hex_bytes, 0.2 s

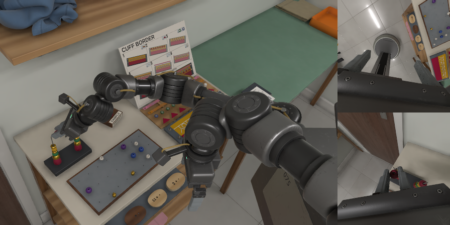R -285 846 659, -70 71 7, 10 0 100, 21. L 121 614 360, 0 100 0, -9 0 100, 110. Base. Camera 1060, 9 73 68, 99 -12 0

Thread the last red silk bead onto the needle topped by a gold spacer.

84E7F8869800800800DC5800800800800800800000800800800
